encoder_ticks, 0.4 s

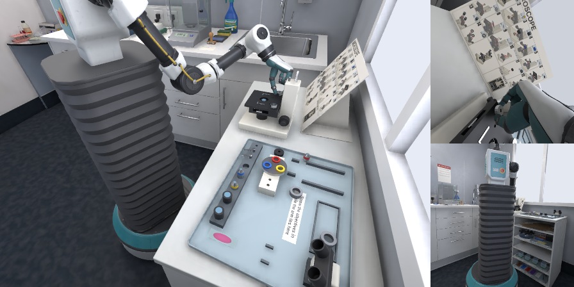R joints 23 10 83 -29 -89 30, 486 -414 958, -27 -27 -93, 72 -70 -1, 8, tips 14 30 124, 15 61 125, 7 45 63, -10 43 56, -22 42 51. Torso joints 449. Base. Camera -227 -880 1382, 48 60 -65, 77 -64 -3
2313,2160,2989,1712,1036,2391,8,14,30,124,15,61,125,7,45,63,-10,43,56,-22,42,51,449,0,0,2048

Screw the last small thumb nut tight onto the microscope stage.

2538,2148,2606,1659,828,2859,0,19,48,119,17,46,120,7,45,63,-10,43,56,-21,42,51,449,0,0,2048
